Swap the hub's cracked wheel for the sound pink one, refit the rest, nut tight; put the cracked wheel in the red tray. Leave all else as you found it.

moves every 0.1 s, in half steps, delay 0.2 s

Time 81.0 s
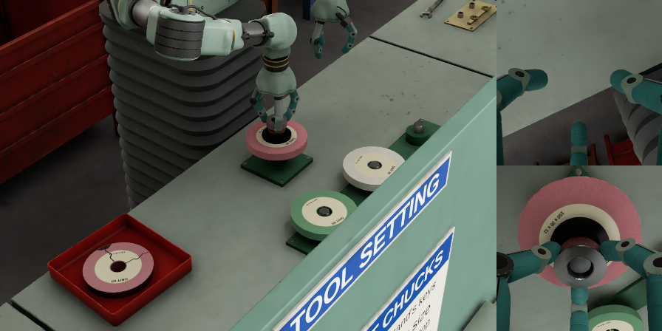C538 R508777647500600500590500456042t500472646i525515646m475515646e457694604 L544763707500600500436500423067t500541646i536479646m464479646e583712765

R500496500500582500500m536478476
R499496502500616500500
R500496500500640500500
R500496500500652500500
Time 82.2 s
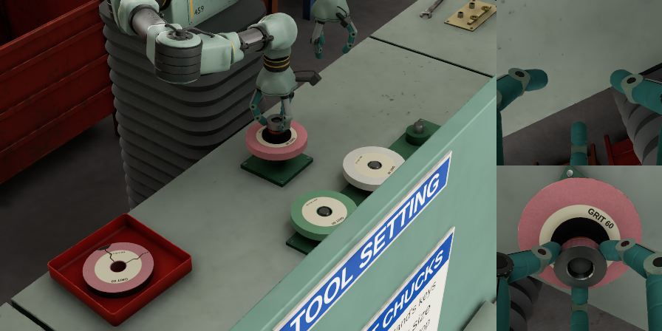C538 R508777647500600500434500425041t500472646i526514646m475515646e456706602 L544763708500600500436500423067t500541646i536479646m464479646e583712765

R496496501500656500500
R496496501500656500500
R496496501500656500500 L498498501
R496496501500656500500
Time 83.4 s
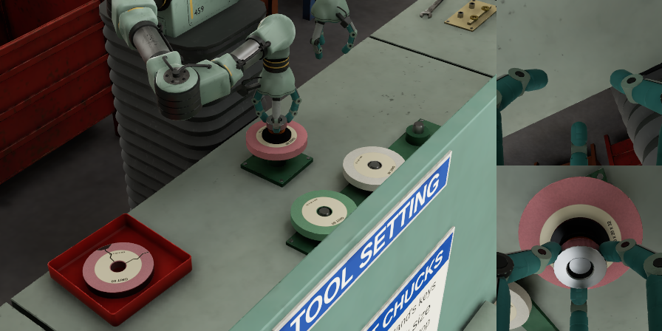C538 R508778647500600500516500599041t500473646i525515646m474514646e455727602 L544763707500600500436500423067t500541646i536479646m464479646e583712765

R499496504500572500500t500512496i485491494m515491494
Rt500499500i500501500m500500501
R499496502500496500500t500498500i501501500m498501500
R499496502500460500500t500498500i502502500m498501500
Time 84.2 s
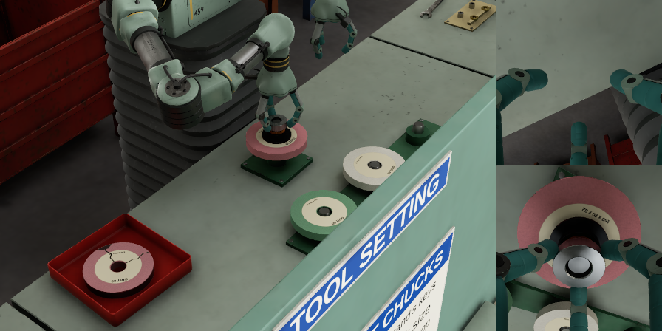C538 R508777647500600500564500577048t500468647i527517646m471516646e455733603 L544763708500600500436500423067t500541646i536479646m464479646e583712765

R498498501500346500500
R498498501500346500500
R498496501500346500500
R498496499500346500500
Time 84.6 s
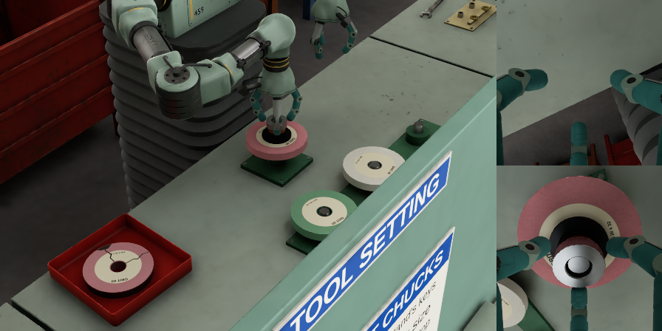C538 R508778647500600500491500600060t500461646i532519646m468519646e455725602 L544763708500600500436500423067t500541646i536479646m464479646e583712765

R498496499500344500500
R498498499500344500500
R498498501500344500500
R498498501500346500500
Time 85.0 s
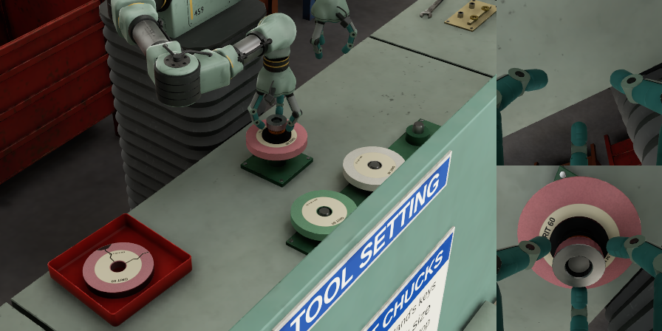C538 R508777647500600500419500558060t500461646i533519646m468519646e455717601 L544763708500600500436500423067t500541646i536479646m464479646e583712765

R498498501500346500500
R498496501500346500500
R498496501500344500500
R498496501500344500500
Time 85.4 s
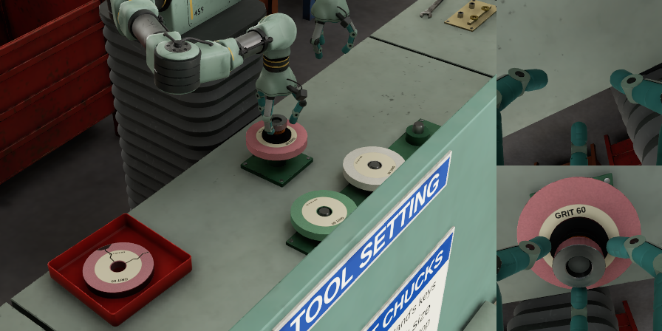C538 R508778647500600500403500477060t500461646i533519646m468519646e456710601 L544763708500600500436500423067t500541646i536479646m464479646e583712765

R498498501500344500500
R498498501500344500500
R499498502500344500500
R499498502500346500500
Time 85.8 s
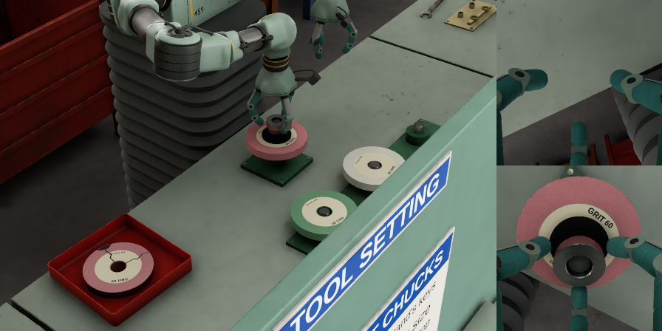C538 R508777647500600500454500411060t500461646i533519646m468519646e456703602 L544763708500600500436500423067t500541646i536479646m464479646e583712765

R498498501500346500500
R498498499500346500500t500502500i499499500m502499500
R498496501500364500500t500504500i496498500m504498500
R498496499500388500500
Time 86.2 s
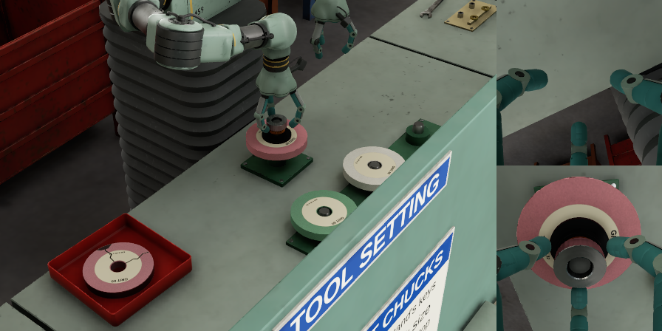C538 R508778647500600500537500407060t500461646i533519646m468519646e457698603 L544763708500600500436500423067t500541646i536479646m464479646e583712765

R498498501500428500500t500504500i497498500m504498500
R498498501500460500500t500504500i497498500m504498500
R498498501t500504500i497498500m504498500
Rt500504500i497498500m504498500
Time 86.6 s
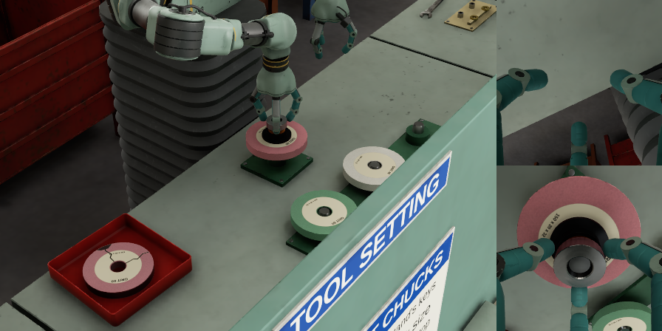C538 R508777647500600500587500450052t500465646i529517646m471517646e457694604 L544763708500600500436500423067t500541646i536479646m464479646e583712765

Rt500504500i500500501m499500500
Rt500503499i496498499m505497498
R498498501500510500500t500515495i480488492m520488491
R499498502500532500500t500526488i467481480m534481480
R499498502500562500500t500530485i463478475m538478475
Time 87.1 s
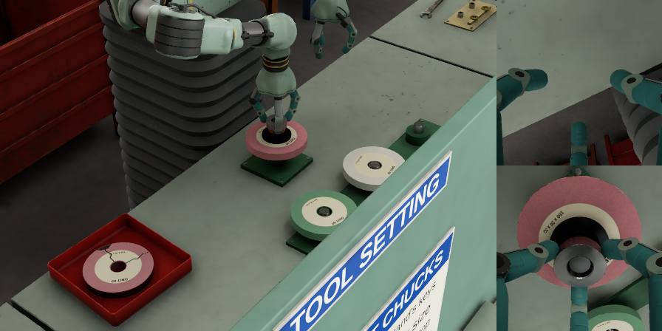C538 R508777647500600500590500456047t500470647i528516647m473516647e457694605 L544763708500600500436500423067t500541646i536479646m464479646e583712765

R498498501500600500500
R498496501500628500500i464480476
R498496501500646500500
R498496501500652500500
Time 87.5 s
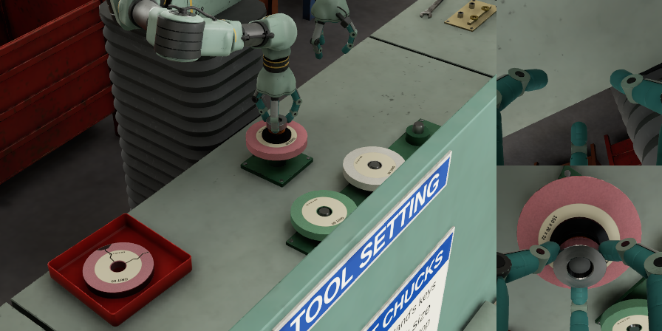C538 R508778647500600500575500433042t500471646i526514646m475515646e457695604 L544763707500600500436500423067t500541646i536479646m464479646e583712765

R498496501500656500500
R498496501500656500500
R498496501500656500500
R498496501500656500500e494548492
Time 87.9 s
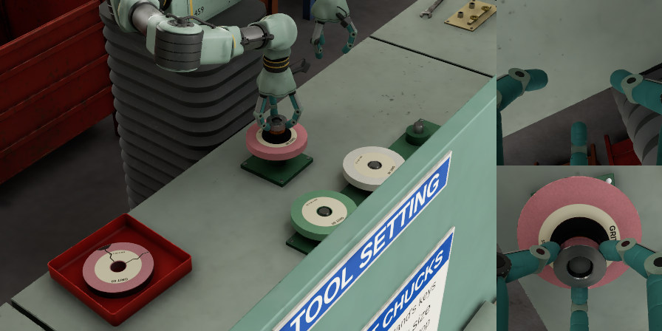C538 R508778647500600500503500400042t500472646i526515646m475515646e457700603 L544763708500600500436500423067t500541646i536479646m464479646e583712765

R498496501498656499500
R498496501498656499500
R498496501500656500500
R498496501500656500500
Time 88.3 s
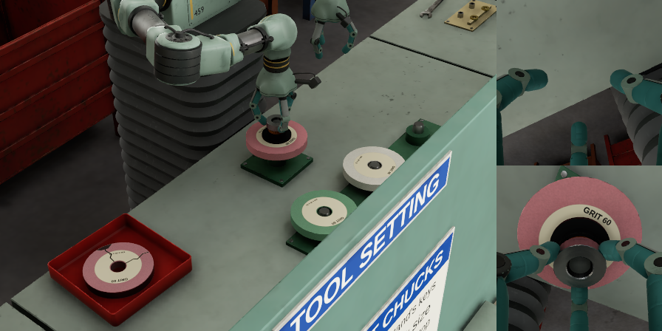C538 R508778647500600500426500433042t500471646i526515646m475515646e456707602 L544763708500600500436500423067t500541646i536479646m464479646e583712765

R496496501500656500500
R496496501500656500500
R496496501500656500500
R496496501500656500500
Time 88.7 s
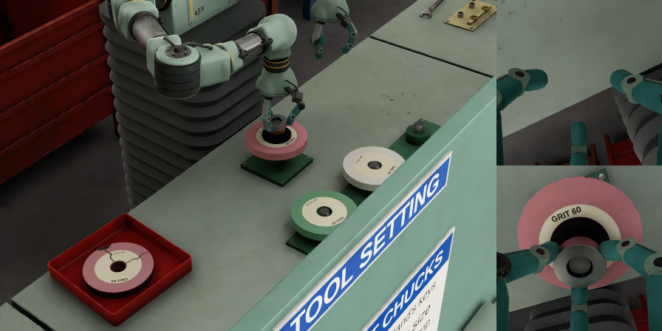C538 R508778647500600500401500512042t500471646i526515646m475515646e455714601 L544763707500600500436500423067t500541646i536479646m464479646e583712765

R498496501500654500500
R498496501500654500500
R498496501500654500500
R498496501500656500500
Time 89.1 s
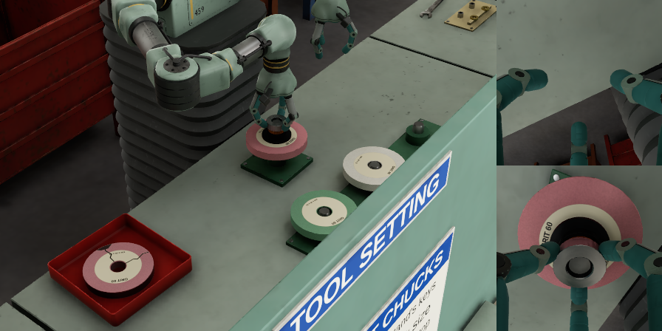C538 R508778647500600500444500583042t500471646i526515646m475514646e455721601 L544763708500600500436500423067t500541646i536479646m464479646e583712766

R497496503500656500500
R497496503500648500500
R497496503500624500500
R498496501500592500500t500518492i476487488m524486488
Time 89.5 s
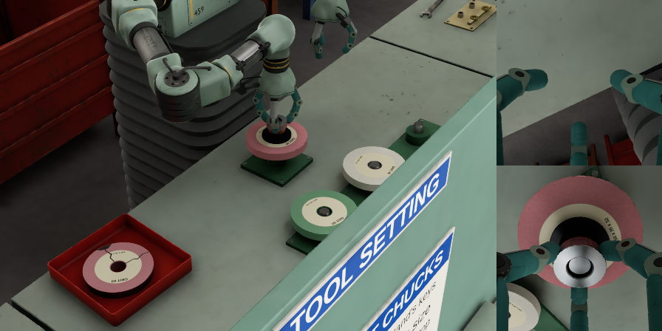C538 R508778647500600500526500597042t500472646i526515646m475515646e455729602 L544763707500600500436500423067t500541646i536479646m464479646e583712765

R498496501500554500500t500503499i495498499m505497499
R498496501500518500500t500499500i501500500m499501500
R498496501500478500500t500498500i502501500m498501500
R498498501500440500500t500497500i503502500m498501500
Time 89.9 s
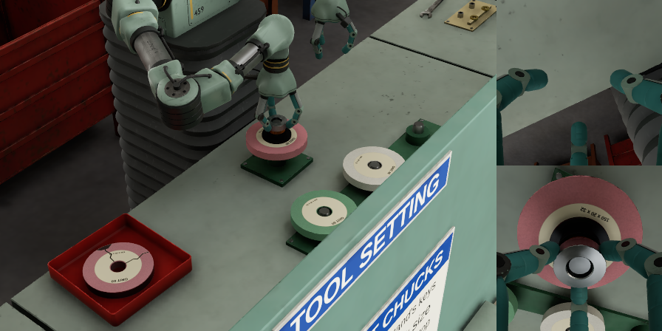C538 R508778647500600500575500566043t500471646i526515646m474515646e455734603 L544763707500600500436500423067t500541646i536479646m464479646e583712765

R498498501500400500500t500495500i505503500m496503500
R498498501500372500500t500494500m495503500
R498498501500356500500
R498498501500348500500
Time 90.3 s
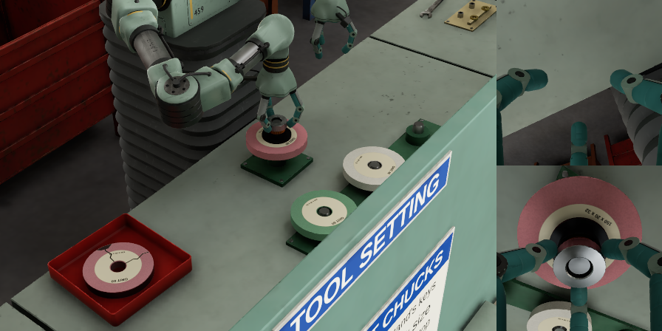C538 R508778647500600500558500582050t500467646i529517646m471516646e455731603 L544763708500600500436500423067t500541646i536479646m464479646e583712765

R498498501500346500500
R498496501500344500500
R498496501500346500500
R498496501500346500500
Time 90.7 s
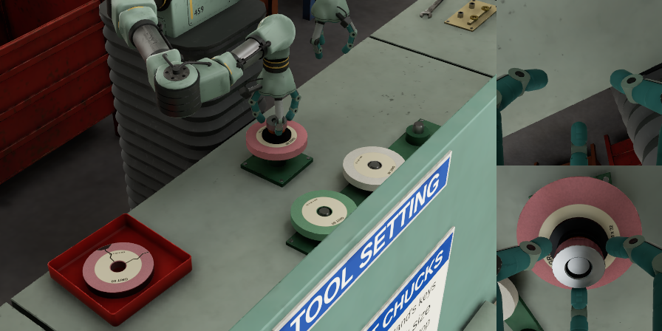C538 R508778647500600500480500598059t500462646i532519646m467519646e455724602 L544763708500600500436500423067t500541646i536479646m464479646e583712765

R498498501500346500500i501500500
R498498499500344500500
R500498500500344500500
R500498500500344500500
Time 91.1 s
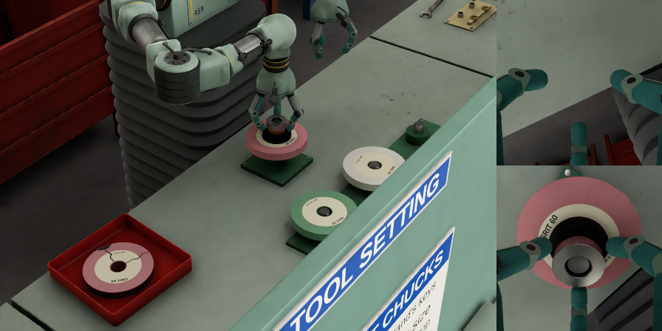C538 R508778647500600500413500549059t500462646i532519646m467519646e455716601 L544763708500600500436500423067t500541646i536479646m464479646e583712765

R498498501500346500500
R498496501500346500500e503470503
R498496501501346498500
R498496501501344498500
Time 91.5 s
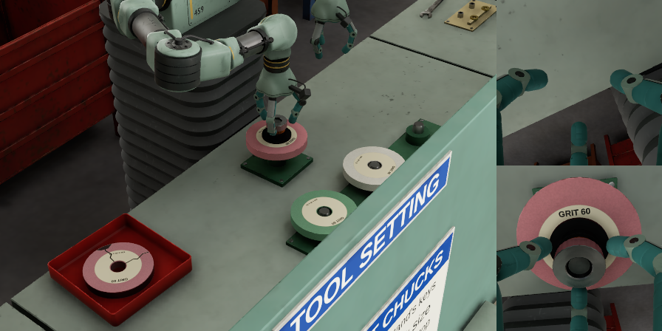C538 R508778647500600500406499466060t500462646i533519646m467519646e456709602 L544763708500600500436500423067t500541646i536479646m464479646e583712765

R498498501500344500500
R498498501500344500500
R498498501500344500500
R498498501500346500500
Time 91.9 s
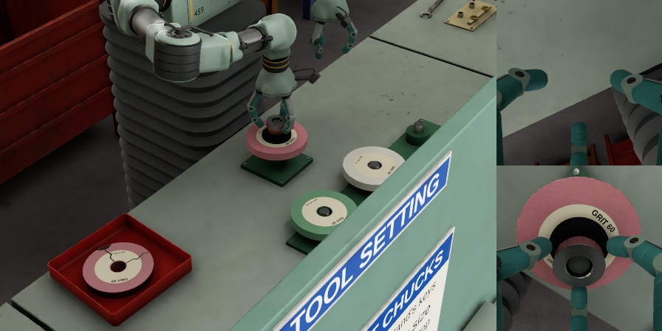C538 R508778647500600500464500407060t500462646i533519646m467519646e456704602 L544763708500600500436500423067t500541646i536479646m464479646e583712765

R498496501500346500500
R498498501500354500500t500504500i496498500m504498500
R498498501500376500500
R499498502500406500500m504498500
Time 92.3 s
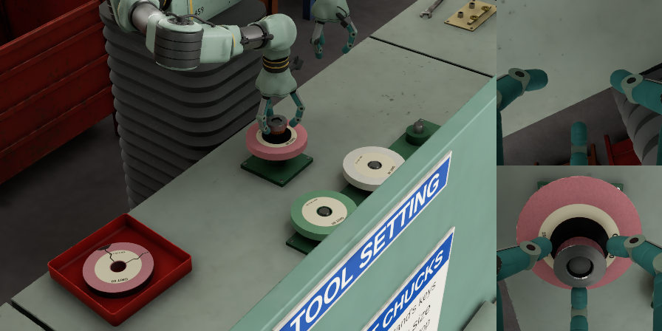C538 R508778647500600500547500411060t500462646i533519646m467519646e457698603 L544763708500600500436500423067t500541646i536479646m464479646e583712765

R498498501500444500500t500504500i496498500m504498500
Ri496498500m504498500
Rt500503500m504498500
Rt500503501i500501500m499500500
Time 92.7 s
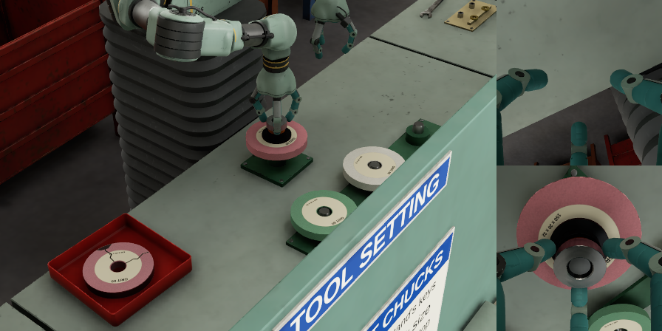C538 R508778647500600500588500452051t500467646i529516646m471517646e457695604 L544763708500600500436500423067t500541646i536479646m464479646e583712765

Rt500508498i489494496m512493496
R498498501500502500500t500520492i474485487m526485487
R498498499500520500500t500529485i462478476m538478475
R498496499500544500500t500529485i463478475m538479475
R498496499500582500500i463479476
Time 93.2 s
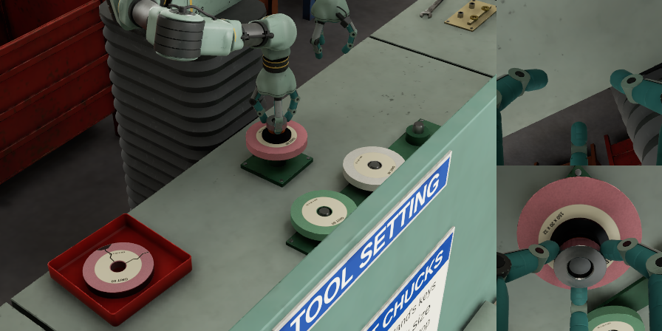C538 R508778647500600500590500456044t500471646i527515646m473515646e457694604 L544763708500600500436500423067t500541646i536479646m464479646e583712765

R498496501500616500500i462481476m536479476
R499496502500640500500
R499496502500650500500
R498496501500654500500
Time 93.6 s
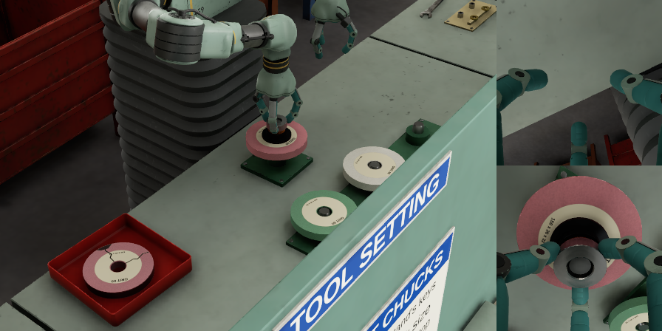C538 R508778647500600500568500427043t500471645i527513646m475515646e457697604 L544763708500600500436500423067t500541646i536479646m464479646e583712765

R498496501500654500500
R498496499500656500500
R498496499500656500500
R498496499500656500500
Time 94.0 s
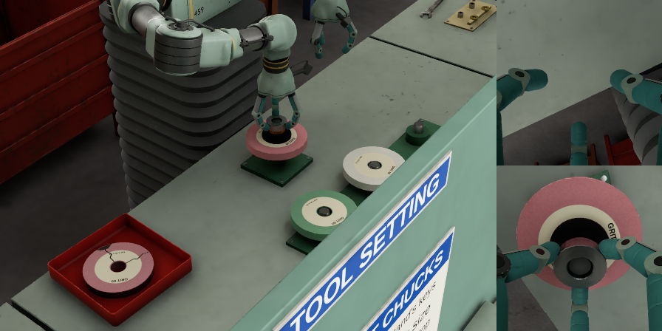C538 R508778647500600500492500400043t500471645i527513646m475515646e456702602 L544763708500600500436500423067t500541646i536479646m464479646e583712765

R498496501500656500500i461483476m535478476
R498496501500656500500
R496496501500656500500
R496496501500656500500
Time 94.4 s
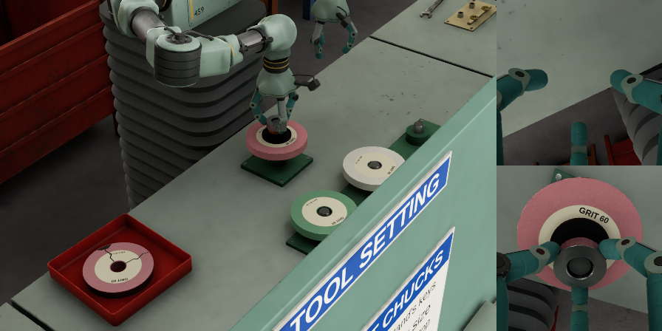C538 R508778647500600500419500441043t500472645i527514646m475515646e456708601 L544763708500600500436500423067t500541646i536479646m464479646e583712765

R496496501500656500500
R496496501500656500500
R496496501500656500500
R496496501500656500500
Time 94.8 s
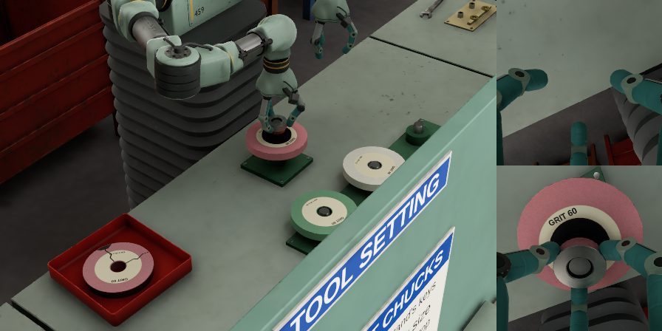C538 R508778647500600500403500522043t500471645i526514646m475515646e455714601 L545763707500600500436500423067t500541646i536479646m464479646e583712765

R497496503500654500500
R497496503500654500500
R497496503500654500500
R497496503501656498500
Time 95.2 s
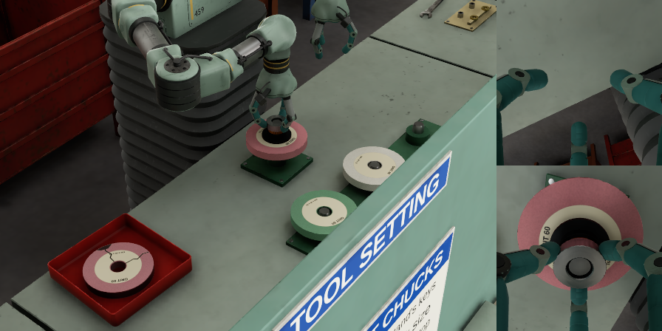C538 R508778647500600500453500588042t500471645i526515646m474515646e455721601 L544763708500600500436500423067t500541646i536479646m464479646e583712765

R497496503500654500500
R497496503500636500500
R498496501500612500500t500524488i467484481m532482481
R498496501500574500500t500511496i485493494m515492494
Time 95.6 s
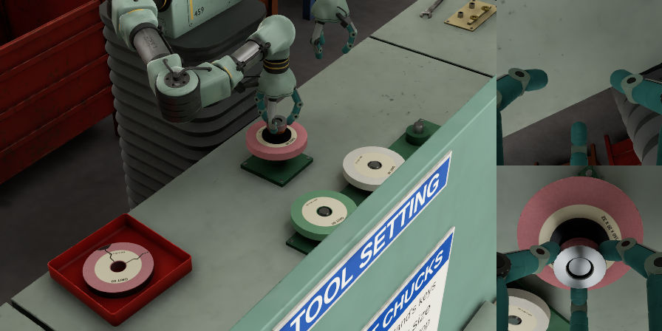C538 R508778647500600500536500593042t500472645i526515646m474515646e455729602 L544763707500600500436500423067t500541646i536479646m464479646e583712765

R498496501500538500500t500499500i500500501m500500501
R499496502500496500500t500498500i501501500m499500500
R499496502500460500500t500497500i502502500m498501500
R499498502498418499500t500497500i503502499m497501499
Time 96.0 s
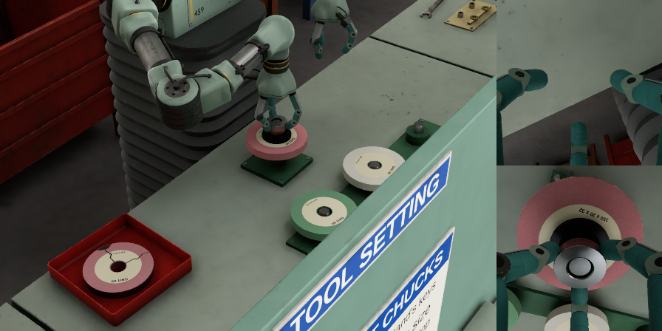C538 R508778647500600500577500564045t500471646i527515646m474516646e455733603 L544763708500600500436500423067t500541646i536479646m464479646e583712765

R498498501498384499500t500494500i505503500m496503500
R498498501500360500500m496503500
R498498501500350500500t500496501
R498498501500348500500e498460493
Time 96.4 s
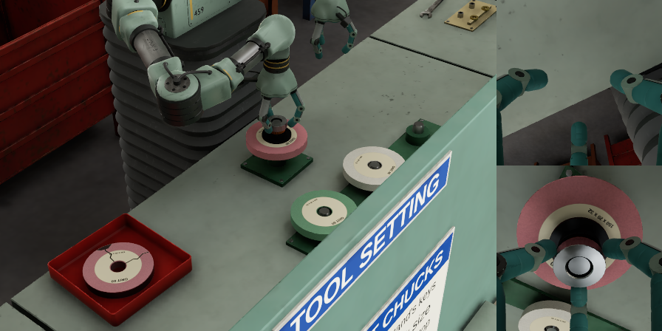C538 R508778647500600500550500586052t500466646i530517646m470517646e455730603 L544763707500600500436500423067t500541646i536479646m464479646e583712765

R498498501500346500500
R498496501500346500500
R498496501500344500500
R498496501500344500500
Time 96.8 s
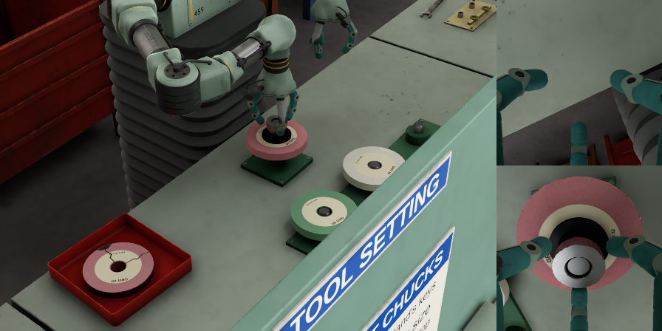C538 R508778647500600500470500595059t500462647i533519646m467519646e455723602 L544763708500600500436500423067t500541646i536479646m464479646e583712765

R498498501500344500500
R498498501500346500500
R498498499500346500500
R498498499500346500500
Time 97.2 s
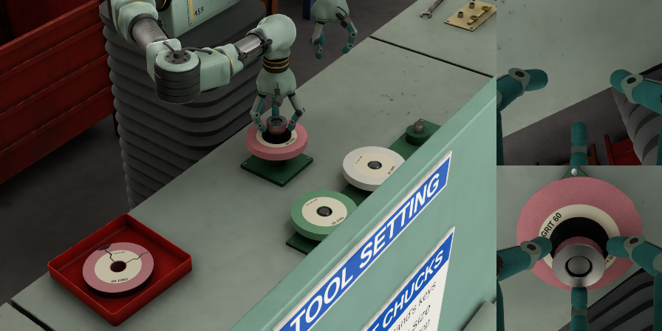C538 R508778647500600500408500539059t500462647i533519646m467519646e455715601 L544763708500600500436500423067t500541646i536479646m464479646e583712765

R498498501500344500500
R498498501500344500500
R498496501500344500500
R498496501500346500500
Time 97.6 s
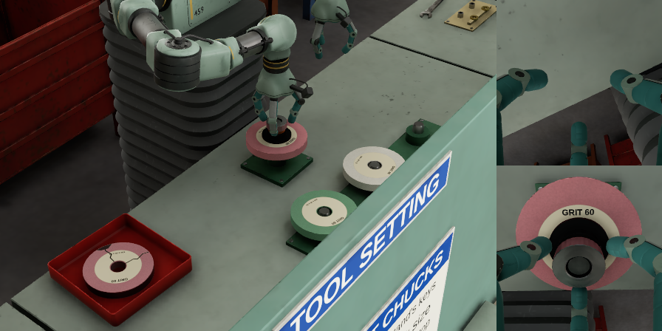C538 R508778647500600500410500457059t500462647i533519646m467519646e456708601 L544763708500600500436500423067t500541646i536479646m464479646e583712765

R498496501500346500500
R498498501500346500500
R498498501500344500500
R498498501500344500500
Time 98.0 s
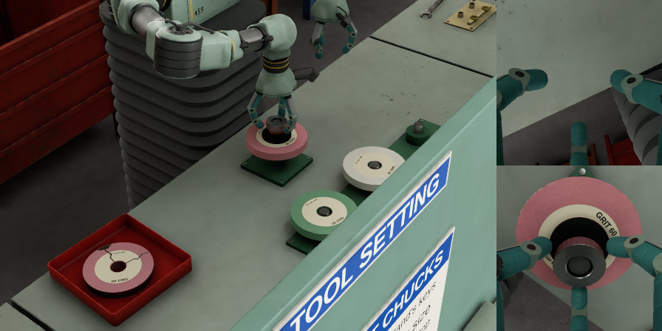C538 R508778647500600500474500404059t500462647i533519646m467519646e456702602 L544763708500600500436500423067t500541646i536479646m464479646e583712765

R498498499500346500500t500503500i498499500m502499500
R498498501500364500500t500505500i496498500m504498500
R500496500500388500500t500505500
R498498501500426500500t500505500i496498500m504498500
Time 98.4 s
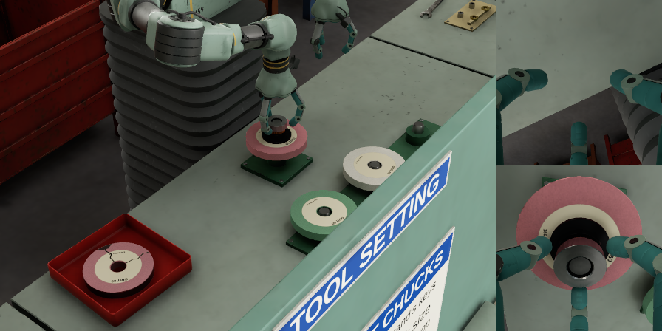C538 R508778647500600500556500417059t500463647i533519646m467519646e457697604 L544763708500600500436500423067t500541646i536479646m464479646e583712765

Rt500505500i496498500m504498500
R498498501t500505500m504498500
Rt500501500i497498500m504498500
Rt500504499i497498499m504498499
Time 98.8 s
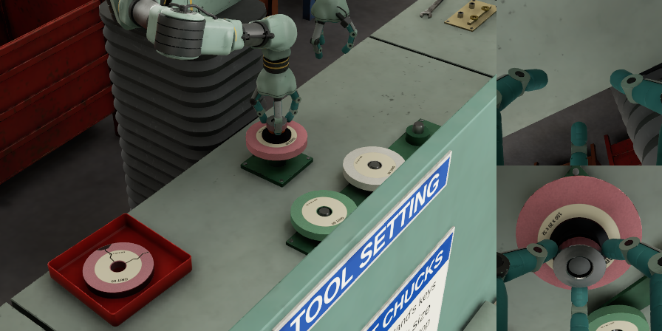C538 R508778647500600500589500454048t500469647i528516646m472517646e458694605 L544763708500600500436500423067t500541646i536479646m464479646e583712765

Rt500516494i481489492m519489492
R498498501500510500500t500528487i468481482m532481481
R498498501500532500500t500532483i463478476m537478475
R498496501500564500500
R498496501500602500500
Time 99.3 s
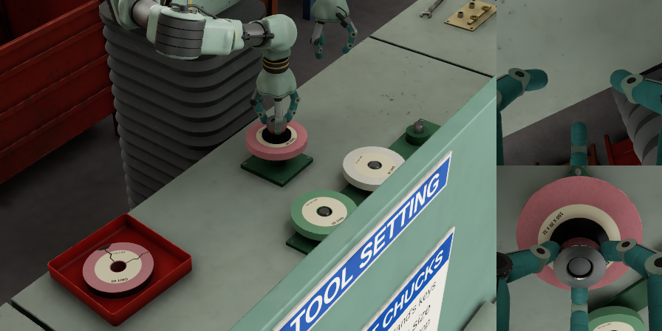C538 R508778647500600500589500455042t500471646i525515646m475515646e458694605 L544763708500600500436500423067t500541646i536479646m464479646e583712765

R499496502500632500500
R499496502500650500500m535478476
R498496501500658500500
R498496499500660500500
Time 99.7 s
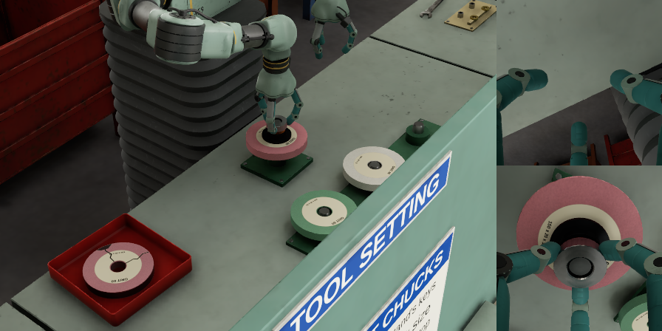C538 R508778647500600500560500420041t500472646i526514646m476515646e457697604 L544763707500600500436500423067t500541646i536479646m464479646e583712765

R498496499500662500500
R498496499500662500500
R498496499500662500500
R498496501500660500500
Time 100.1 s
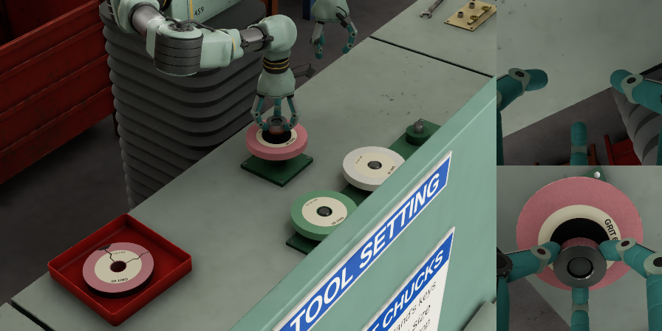C538 R508778647500600500477500403041t500472646i526514646m476515646e456702602 L544763708500600500436500423067t500541646i536479646m464479646e583712765

R498496501500660500500
R498496501500662500500
R496496501500662500500
R496496501500662500500
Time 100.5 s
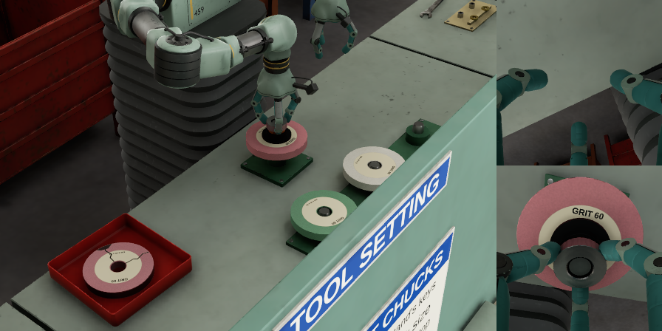C538 R508779647500600500410500456041t500472646i526514646m476515646e456709601 L544763708500600500436500423067t500541646i536479646m464479646e583712765

R496496501500660500500
R496496501500660500500
R496496501500660500500i463480476m534477476
R496496501500662500500
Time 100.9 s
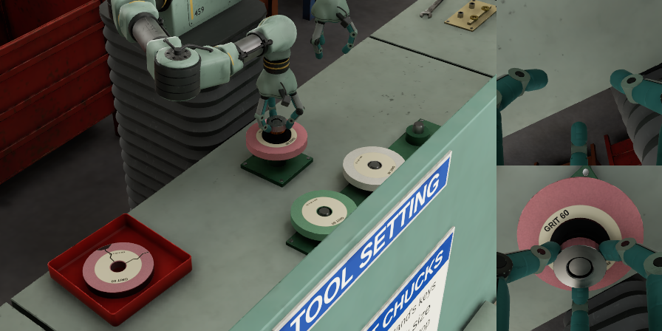C538 R508779647500600500409500542041t500472646i526514646m476515646e455715601 L545763708500600500436500423067t500541646i536479646m464479646e583712765

R495496503500658500500
R497496503500648500500e502552507
R497496503500632500500
R497496503500616500500
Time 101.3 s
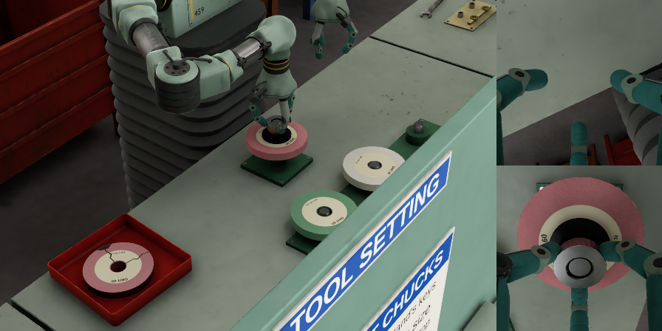C538 R508779647500600500475500597041t500472646i525515646m475515646e455723601 L544763707500600500436500423067t500541646i536479646m464479646e583712765

R497496503500602500500
R497496503500594500500
R497496503500584500500
R497496503500568500500i461484476m532474476
